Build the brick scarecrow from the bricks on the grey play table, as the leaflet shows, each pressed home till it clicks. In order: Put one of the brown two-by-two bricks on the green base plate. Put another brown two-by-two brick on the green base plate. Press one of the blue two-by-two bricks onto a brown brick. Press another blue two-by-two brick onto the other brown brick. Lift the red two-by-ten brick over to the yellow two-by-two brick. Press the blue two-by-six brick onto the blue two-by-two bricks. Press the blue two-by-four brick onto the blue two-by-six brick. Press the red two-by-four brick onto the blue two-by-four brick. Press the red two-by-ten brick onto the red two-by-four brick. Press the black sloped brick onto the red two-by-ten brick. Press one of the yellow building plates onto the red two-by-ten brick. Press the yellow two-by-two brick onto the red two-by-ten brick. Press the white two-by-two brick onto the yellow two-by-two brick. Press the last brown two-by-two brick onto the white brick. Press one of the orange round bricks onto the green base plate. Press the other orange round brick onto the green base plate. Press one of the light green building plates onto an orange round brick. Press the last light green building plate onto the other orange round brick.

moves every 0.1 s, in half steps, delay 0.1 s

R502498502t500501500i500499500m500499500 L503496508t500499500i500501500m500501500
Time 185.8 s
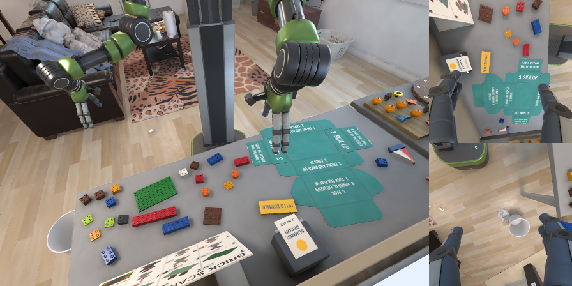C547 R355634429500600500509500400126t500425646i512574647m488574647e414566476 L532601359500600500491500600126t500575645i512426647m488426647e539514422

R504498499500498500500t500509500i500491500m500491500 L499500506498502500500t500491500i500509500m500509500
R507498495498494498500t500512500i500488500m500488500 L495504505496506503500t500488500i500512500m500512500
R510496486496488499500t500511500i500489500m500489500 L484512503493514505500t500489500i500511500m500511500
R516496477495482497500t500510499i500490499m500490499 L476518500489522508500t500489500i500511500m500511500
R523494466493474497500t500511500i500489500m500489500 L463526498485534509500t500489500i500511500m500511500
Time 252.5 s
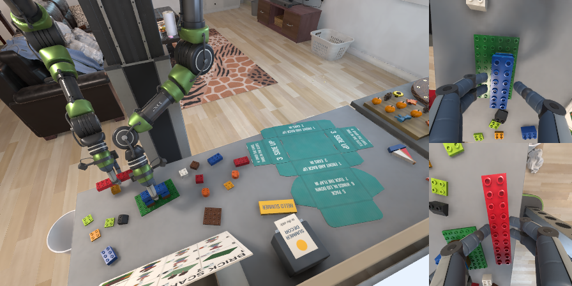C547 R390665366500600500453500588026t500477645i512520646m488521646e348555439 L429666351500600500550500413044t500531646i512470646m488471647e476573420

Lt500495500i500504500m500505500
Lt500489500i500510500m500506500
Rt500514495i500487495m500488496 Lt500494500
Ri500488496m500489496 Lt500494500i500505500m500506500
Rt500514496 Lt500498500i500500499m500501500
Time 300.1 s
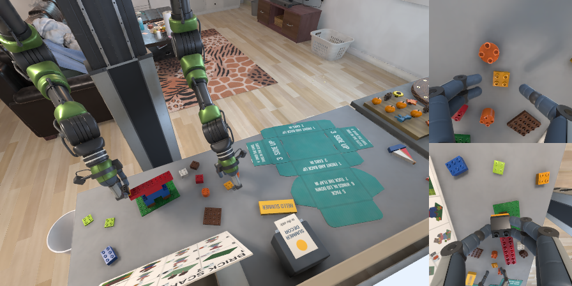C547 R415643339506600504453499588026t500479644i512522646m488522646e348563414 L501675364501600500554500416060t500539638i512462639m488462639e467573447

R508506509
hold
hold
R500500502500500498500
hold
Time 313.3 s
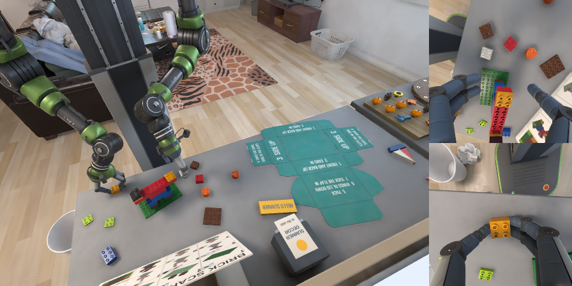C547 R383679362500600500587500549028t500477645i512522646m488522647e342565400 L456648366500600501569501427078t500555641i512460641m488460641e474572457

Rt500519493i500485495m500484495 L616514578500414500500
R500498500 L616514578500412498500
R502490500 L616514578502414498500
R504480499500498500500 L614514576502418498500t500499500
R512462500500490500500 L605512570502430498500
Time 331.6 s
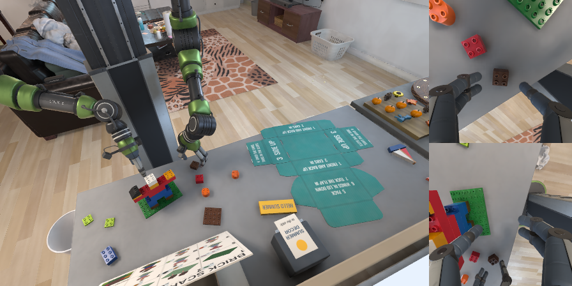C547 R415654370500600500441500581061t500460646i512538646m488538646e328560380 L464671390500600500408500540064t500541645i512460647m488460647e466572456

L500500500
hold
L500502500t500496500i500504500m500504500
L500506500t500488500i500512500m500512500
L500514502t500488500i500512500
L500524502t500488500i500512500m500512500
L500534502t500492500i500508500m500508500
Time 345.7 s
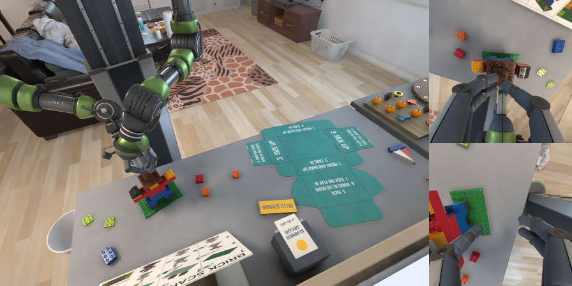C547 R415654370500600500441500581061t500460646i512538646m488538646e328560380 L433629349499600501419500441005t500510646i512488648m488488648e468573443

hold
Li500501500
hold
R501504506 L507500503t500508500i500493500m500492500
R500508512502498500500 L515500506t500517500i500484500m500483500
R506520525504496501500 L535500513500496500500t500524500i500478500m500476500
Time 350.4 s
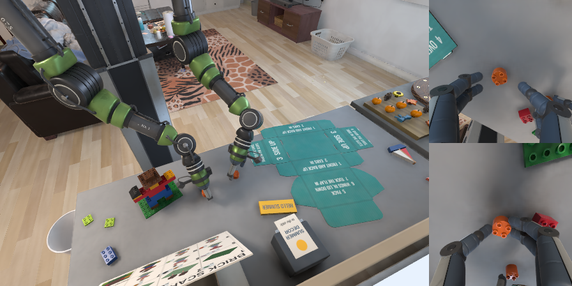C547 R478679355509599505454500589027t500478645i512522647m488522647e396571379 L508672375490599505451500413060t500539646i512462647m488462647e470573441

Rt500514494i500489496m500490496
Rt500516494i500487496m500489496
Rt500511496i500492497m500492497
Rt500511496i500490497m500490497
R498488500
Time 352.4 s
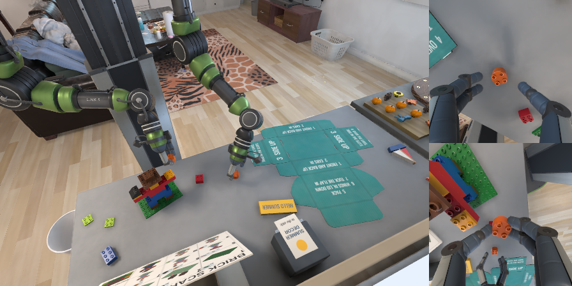C547 R442647375515599508482495598022t500480644i512520646m488519646e348569379 L508672375490599505451500413060t500539646i512462647m488462647e470573441

R404524498500516510500
R412542480498522512500
R425554462498530511500
R433558448497536509500
R441560439497540507500t500516494m500486495
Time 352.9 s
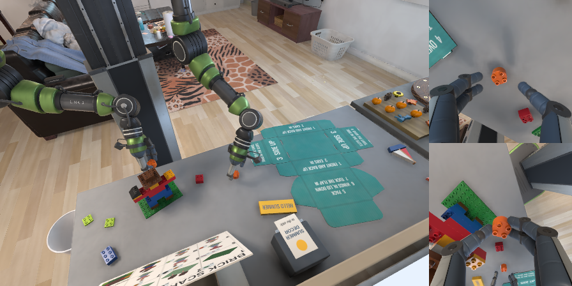C547 R425654372510599505497495600022t500480644i512520646m488519646e340566379 L508672375490599505451500413060t500539646i512462647m488462647e470573441

R445560434495542505500
R450560429494544503500
R456558428494544501500
R466554431496540499500
R475548437495532497500
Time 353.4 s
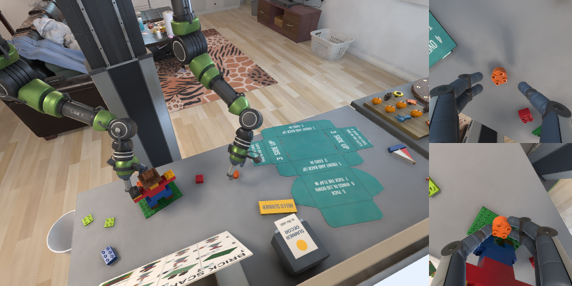C547 R415667357508600500528498596022t500480644i512520646m488519646e342567389 L508672375490599505451500413060t500539646i512462647m488462647e470573441

R487540456495522497500
R494532475
R498520490
hold
hold
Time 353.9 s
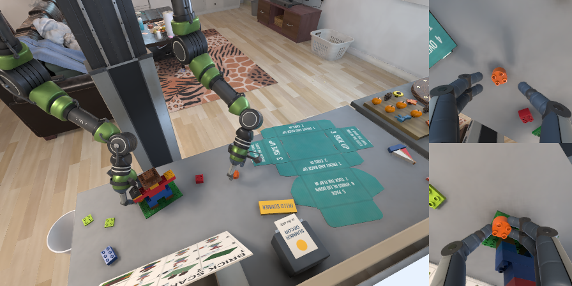C547 R413674349509600497540499592022t500480644i512520646m488519646e349569394 L508672375490599505451500413060t500539646i512462647m488462647e470573441

hold
R500506500502500500500
R500514498506500497500
R502516498
R500512500
R500506500
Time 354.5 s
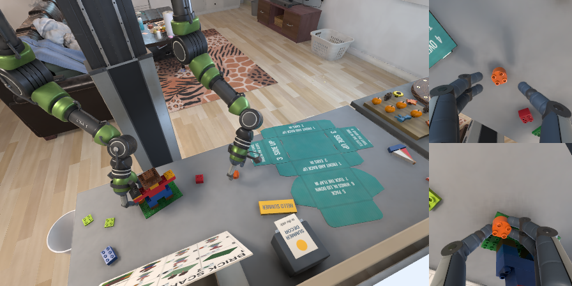C547 R413676348511599499540496592022t500480644i512520646m488519646e351569394 L508672375490599505451500413060t500539646i512462647m488462647e470573441

R498506502
R498512502
R498518502
R498518500
hold
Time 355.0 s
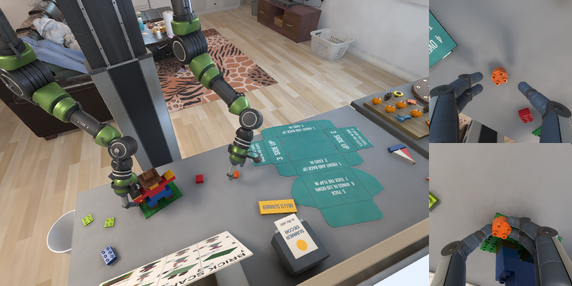C547 R413678348511599499540497592022t500480644i512520646m488519646e352569394 L508672375490599505451500413060t500539646i512462647m488462647e470573441

R498508502i500484494
R498502502
Rm500485495
Rt500517494
Ri500484494
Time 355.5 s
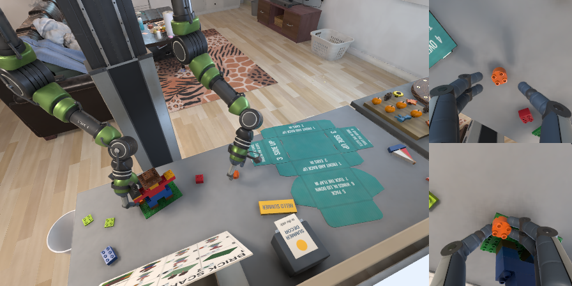C547 R413678348511599499540496592022t500480644i512519645m488519646e352569394 L508672375490599505451500413060t500539646i512462647m488462647e470573441

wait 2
R498500502t500509497i500492497m500492497 L498504500t500492500i500508500m500509500
Rt500501500i500499500m500499500 L498512500t500488500i500512500m500512500
R498498500t500499500i500501500m500501500 L498524500t500488500i500512500m500512500
Rt500497500i500503500m500503500 L498534502t500488500i500512500m500513500
R496492501t500497500i500504500m500504500 L498532502t500497499i500501499m500502499
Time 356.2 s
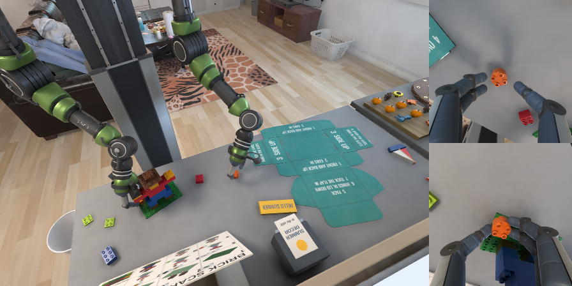C547 R413677348511599499540496592025t500478644i512521646m488520646e352569394 L508674375490599505451500413042t500530646i512471647m488472647e471573440

R492482499500504500500t500491500i500509500m500509500 L498524502t500492497i500506498m500507498
R474470492500520500500t500485501i500516500m500517500 L500514502t500496500i500504500m500504500
R453464485500542500500i500513501m500514501 L498506502i500504500
R432468479500570502500t500491501 Lt500503502i500503501m500498501
R418478473500588502500 Lt500496498i500503499m500504498
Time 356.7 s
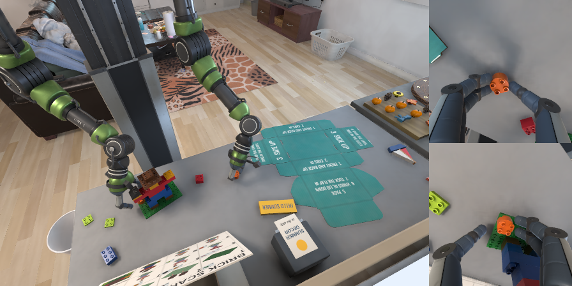C547 R410673347511599498549496587052t500465645i512534646m488534646e349568397 L508679375490599505451500413027t500522645i512478646m488479647e473573438

R414486472498600502500t500498500m500501500 Lt500486494i500510497m500511496
R414492472499604504500i500501500 Lt500483493i500510496m500513495
R418494473499606504500 Lt500486495i500509497m500511497
R418496471501606504500 L500498500i500511497m500512497
R420496471501606504500 L498490500t500487496
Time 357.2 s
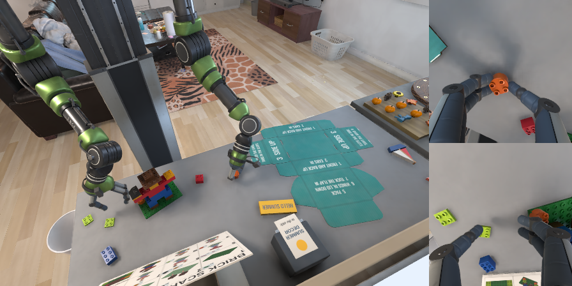C547 R392670341506600492594497535059t500461645i512537647m488538647e355568404 L508679375490599505451500413023t500520644i512479646m488480646e473573438

R418496471499606504500 L494480501500504498500m500512496
R416496471499606504500 L484470503501518492500
R414500472499604504500 L476466500499536484500
R422512472501594504500 L465470500498560476500
R433526477501580504500 L460476501497578470500t500488496i500510497m500510497
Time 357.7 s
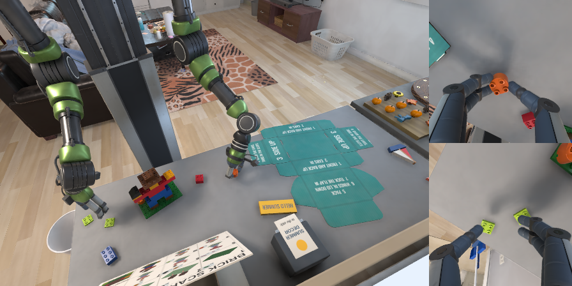C547 R375670334497600491591499459060t500461645i512538647m488538647e369571403 L506675375495600506444502417023t500520644i512480646m488480646e470573441

R455532485500556502500 L456484503499592468500
R474530492500534502500 L456488503497596468500
R490520500500516502500 L456492505497598470500t500485495i500511496m500512496
R496510501 L458494505495600470500t500484494i500513495m500514495
L460496505497600472500t500483493i500514495
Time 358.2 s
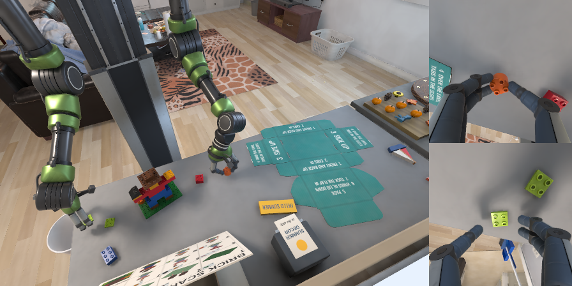C547 R366675330492599493567500426060t500461645i512538647m488538647e375573393 L498671375520598499408519467023t500520644i512480646m488480646e465573448

L462498504498600476500
L462498504498600478500
L464498504499602480500
L464498504499602482500
L466496506501602482500
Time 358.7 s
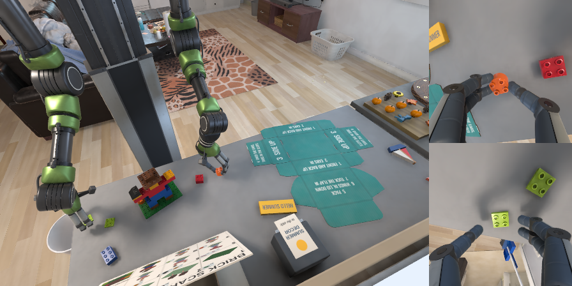C547 R365676330492599493567500426060t500461645i512538647m488538647e375573393 L490670375530593478414536536023t500520644i512480646m488480646e465572454

L466496506503602483500
L468498503505602483500
L466498504507602483500
L466498502507600483500
L466496502510600484500
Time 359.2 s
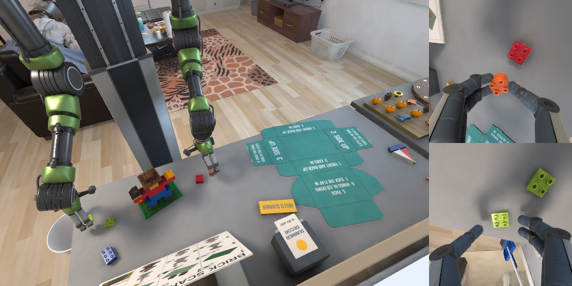C547 R365676330492599493567500426060t500461645i512538647m488538647e375573393 L483670375518590461467543584023t500520644i512480646m488480646e466572457

L468496501512600484500
L465496500515602481500
L464496500517602481500
L462496500519600479500
L460496501521598478500
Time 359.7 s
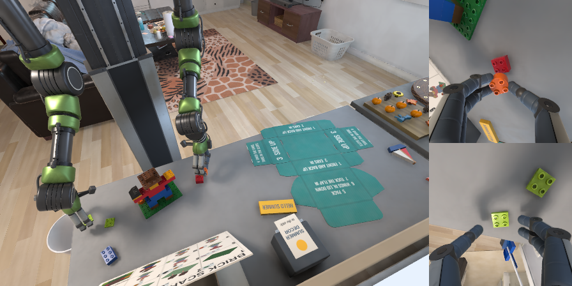C547 R365676330492599493567500426060t500461645i512538647m488538647e375573393 L475669375500593463539534585023t500520644i512480646m488480646e468572457

L457496499520598476500
L455494497522598474500
L449494498524596472500t500486495i500512496m500513496
L441494500524590472500t500490497i500509497m500510497
L415494500517564479500
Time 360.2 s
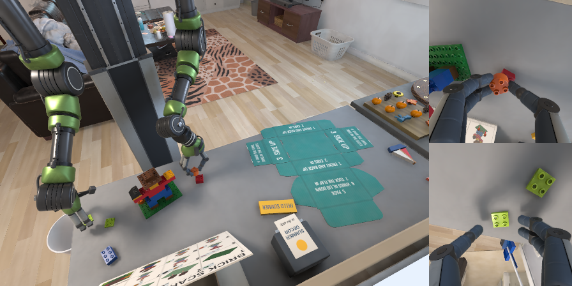C547 R365676330492599493567500426060t500461645i512538647m488538647e375573393 L465668375497599483594508533023t500520644i512480646m488480646e471573451

L391492500
L372492499503512495500t500489496
L373496495t500487495i500511496m500511496
L412514480t500485495i500512496m500513496
L456532467t500483494i500514495m500514495
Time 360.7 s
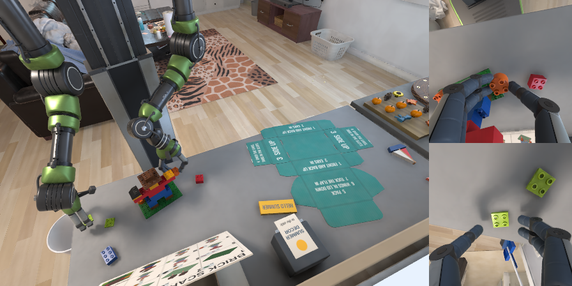C547 R365676330492599493567500426060t500461645i512538647m488538647e375573393 L444667374502599489599499512023t500520644i512480646m488480646e468573442

L491540467
L505534479
L505522493t500484494
hold
hold
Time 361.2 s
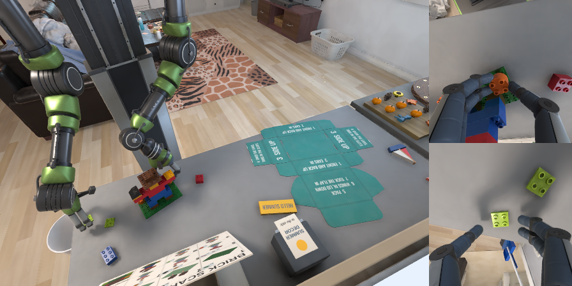C547 R365676330492599493567500426060t500461645i512538647m488538647e375573393 L439674368502599490599500513023t500520644i512480646m488480646e461572433

hold
R500498502
hold
L502500502
hold
hold
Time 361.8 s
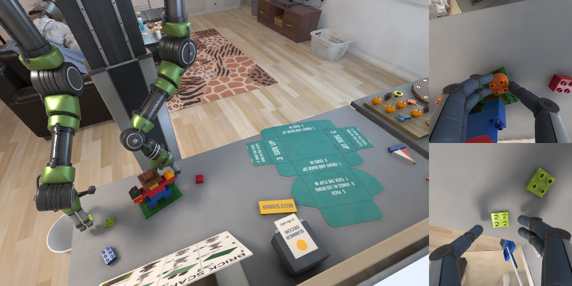C547 R365676330492599493567500426060t500461645i512538647m488538647e375573393 L439674368502599490599500513023t500520644i512480646m488480646e461572432

Rt500498501i500502500m500502500
Rt500489503i500511502m500511502
Rt500477503i500524502m500524502
Rt500471501i500527501m500527501
Rt500474498i500526498m500526498
Rt500484497i500517497m500517497
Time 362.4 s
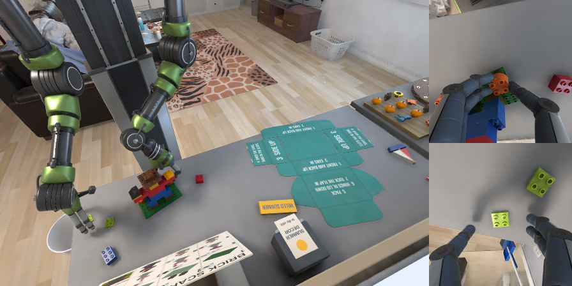C547 R365676330492599493567500426099t500441649i512557649m488557649e375573393 L439674368502599490599500513023t500520644i512480646m488480646e461572432

Rm500509498
hold
hold
Rt500508500i500491500m500492500 L500506502501500506500
Rt500512500i500488500m500488500 L502510502502500510500
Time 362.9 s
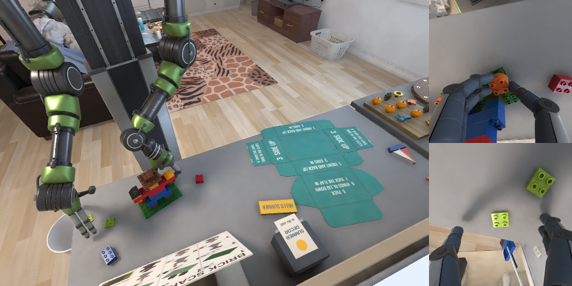C547 R365676330492599493567500426126t500425646i512574646m488574647e375573393 L439674368501599490599500513023t500520644i512480646m488480646e461572432

Ri500488500m500489500 L502512502
Rt500510499i500489499m500490499 L500510502
Rt500510500i500489500m500489500 L500508500500500502500
Rt500511500i500488500m500489500 L500508500
Rt500511500i500487500m500488500 L500512502t500486495i500512495m500512496
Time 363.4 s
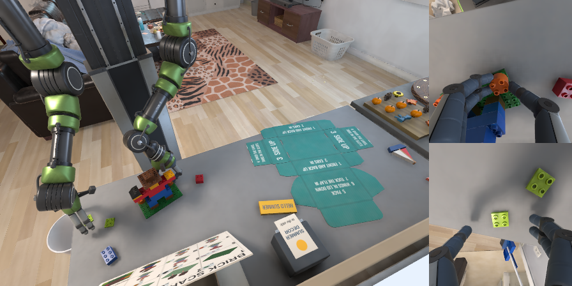C547 R365676330492599493567500426096t500443646i512555646m488556647e375573393 L439677368497600491599504513023t500520644i512480646m488480646e461572432

Rt500511499i500488496m500489498 L500518502t500484494i500514495m500513496
Rt500511495i500488492m500489494 Lm500514496
Rt500510492i500494494m500495497
Ri500497495m500495493 L500506502t500483493i500515495m500515495
Rt500502500i500499500m500498499 L500502502
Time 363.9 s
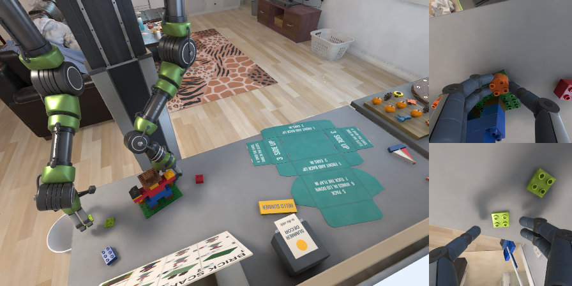C547 R365676330492599493567500426063t500459640i512538640m488541643e375573393 L439678368497599490599504513022t500520644i512480645m488481646e461572431

Rt500506500i500494498m500493497 L500500502
Rt500501498i500500499m500499498
Rt500500497i500501499
Rm500502499
hold
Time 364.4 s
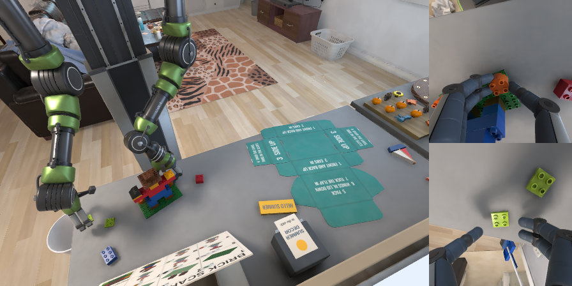C547 R365676330492599493567500426058t500462638i512537638m488537639e375573393 L439677368497600491599504513022t500520644i512480645m488481646e461572432

hold
hold
hold
R502500502
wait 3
R500506502t500504494i500496494m500496494 L500500502t500486495i500512496m500512496
R500514502t500505493i500495493m500495493 L500498502t500495499i500504499m500504499
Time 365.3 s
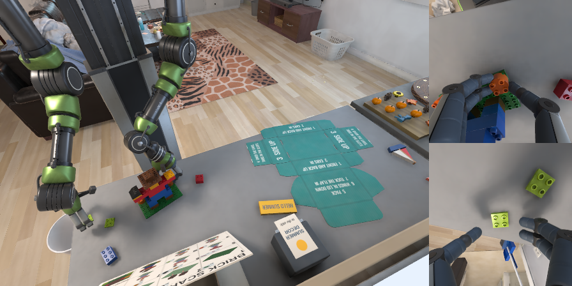C547 R366676330492599493567500426060t500461637i512538638m488538639e375573393 L439677368497600491599504513022t500520644i512480645m488481646e461572432

R500528502t500505493i500495493 Lt500501500i500499500m500499500
R502536502t500505496i500495496m500496496 L500496502t500502500i500498500m500498500
R500536502500498500500t500505498i500495498m500496498 L500490502t500503500i500497500m500497500
R500528502t500505500m500496499 L500478502t500504500i500496500m500496500
Rt500505500i500495500m500495500 L500452502496500503500t500511501i500490501m500488500
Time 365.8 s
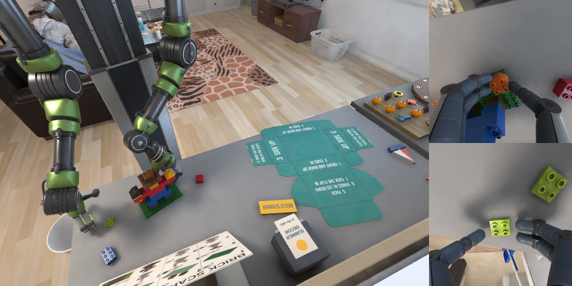C547 R366682330492599493567500426044t500469629i512530630m488530631e375573389 L439676368497600491599504513029t500523644i512477646m488478646e461572432

R501506504t500505500i500495500m500495500 L500426502495498505500m500490500
Rt500505500i500495500m500495500 L500396502493496507500t500508501
Rt500505500i500495500m500495500 L501376504491492510500
Rt500505500i500495500m500495500 L501364504489490510500
Rt500505500i500495500m500495500 L503360504489490510500t500501500
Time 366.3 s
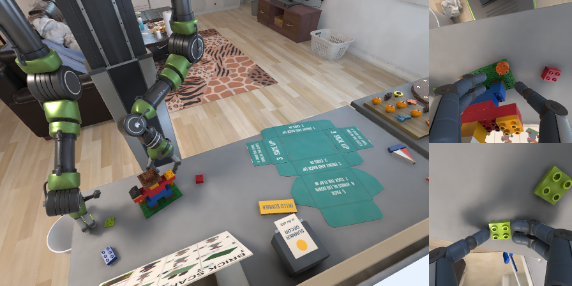C547 R366683330492599493568500426030t500476630i512523630m488524631e375573387 L439658368493599486598509515049t500533645i512468647m488467647e467573442

Rt500505500i500495500m500495500 L511364494491488508500
Rt500500499i500501500m500495500 L528378483493486505500
Rt500504498i500498499m500498499 L557426462496482503500
R500500502 L582478444500478500500
R502492502t500505498i500497499m500498498 L600522431504476497500
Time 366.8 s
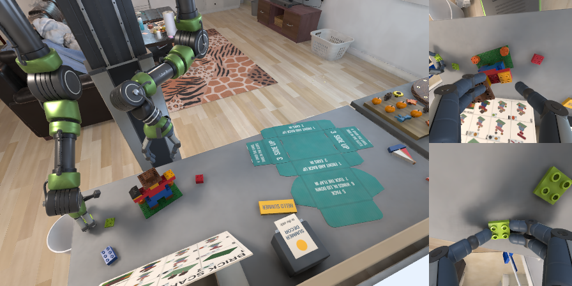C547 R366683331492599493568500426023t500480629i512521630m488520631e375573388 L447634363490597480595515526049t500534645i512468647m488467647e471573448

R507480503500498500500t500503499 L605542426508474497500
R522466509500486500500t500502499i500497499 L607552425513472494500
R539456516500470500500t500503499m500497499 L607554425517468493500
R567460527500446500500i500497499 L605554426519468493500
R587468536500424500500t500504498m500496499 L604552428519468493500
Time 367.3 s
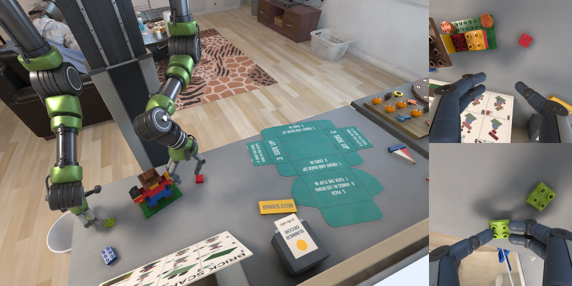C547 R370678332493599493575501434021t500481629i512519630m488519630e374573392 L468643349496599487589510544050t500534645i512468647m488467647e467573436

R598478541502410500500t500505498i500496499 L594546434517472495500
R600484540502402500500t500506497 L582540444515478495500
R598488539502400500500i500495498m500495498 L560530458512484498500
R598488539502400498500t500507497 L540518473508490499500
R600488540502402498500t500508496i500494497m500494497 L522508488
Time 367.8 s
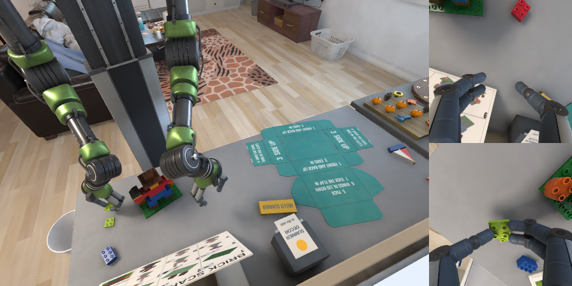C547 R391674340497600490600502494021t500481629i512519630m488519630e363571399 L486653337499600499580501560050t500534645i512468647m488467647e469567409

R602488540502404498500 L510502496
R596494539502414500500 L502500502
R584500533502430500500t500509495i500493497m500493497
R563508524502454500500
R541512515502474498500t500510495i500492497m500492497
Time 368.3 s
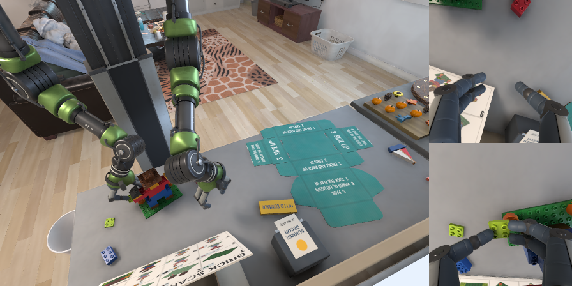C547 R410672348503600492584502553021t500481629i512519630m488519630e356571392 L488653336500600500579500561050t500534645i512468647m488467647e470565405

hold
Rt500511494i500491496m500491496
hold
R500500502500500500500t500513493i500490496m500490496
hold
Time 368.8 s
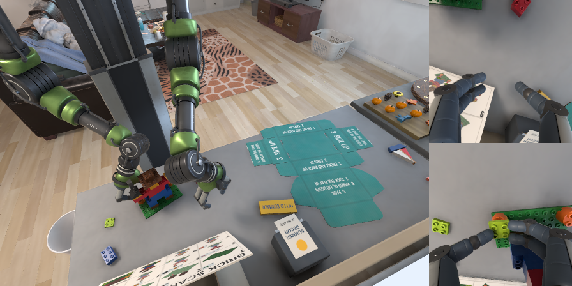C547 R414674349504600493580501560021t500481629i512519631m488519631e358571389 L488654336500600500579500561050t500534645i512468647m488467647e470565405

Rt500513492i500489495m500489495
R500502502502500500500
R498506500504500497500t500514492i500486493m500490495
R498510500505498495500
R498510500t500515491m500489495
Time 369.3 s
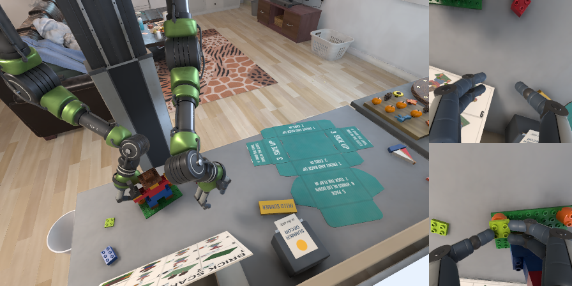C547 R414674349505600494580499560020t500482628i512520631m488518630e358571389 L488654336500600500579500561050t500534645i512468647m488467647e470565405

R498508502
R500506502t500516490i500485492
R500510502
R500514502
R498516502
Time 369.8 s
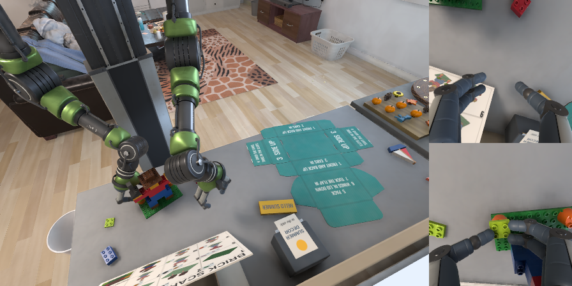C547 R414676349506600496580498560020t500482628i512520631m488517630e359571390 L488654336500600500579500561050t500534645i512468647m488467647e470565405

hold
R498510502
R500506502
R500504502
R500504502500500500500
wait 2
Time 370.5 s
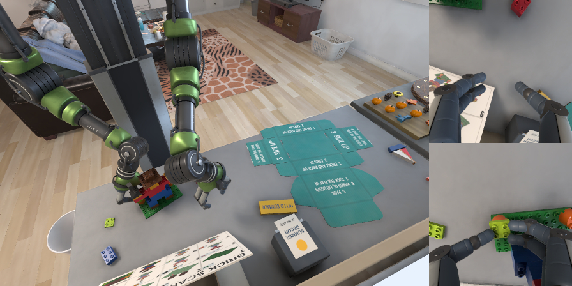C547 R414676349506600496580498560020t500482628i512520631m488518630e359571390 L488654336500600500579500561050t500534645i512468647m488467647e470565405

R500502502t500512493i500488494m500491496
R500500502t500504498i500496498m500497499
Rt500499500i500501500m500501500
R500498502t500498500i500502500m500502500
R498494502t500496500i500504500m500504500
R494486501t500495500i500505500m500506500
R481474493498506500500t500487502i500513503m500514502
R463466484498512500500t500483510i500513507m500517509
R439472472498522500500t500485509i500511507
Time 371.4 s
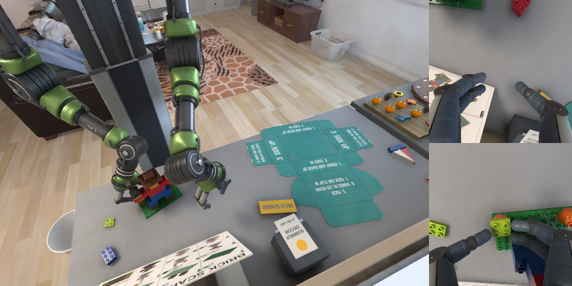C547 R413674349506600496580498560031t500476628i512526631m488523630e358571391 L488654336500600500579500561050t500534645i512468647m488467647e470565405

R421482464498530500500i500507505
R410492458496536501500
R410498456496540501500m500501500
R411502454494542503500
R419506449494540503500
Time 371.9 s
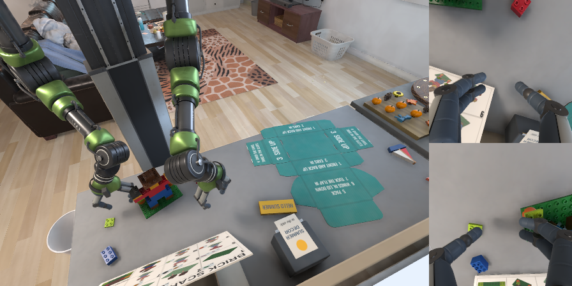C547 R397671340505600493591498542059t500461637i512538638m488538639e356569401 L488654336500600500579500561050t500534645i512468647m488467647e470565405

R446514446496534503500
R477520445496528501500
R501522457496518501500
R510520472498512500500
hold
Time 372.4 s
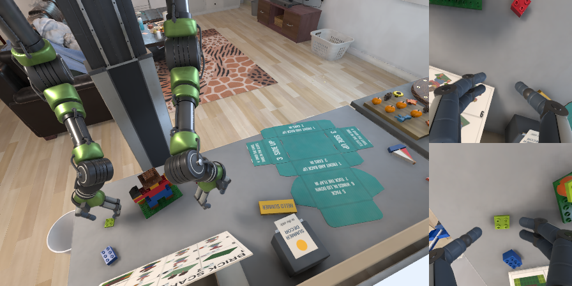C547 R387674329503599490598499519060t500461637i512538638m488538639e365571400 L488654336500600500579500561050t500534645i512468647m488467647e470565405

R504506497
hold
hold
hold
hold
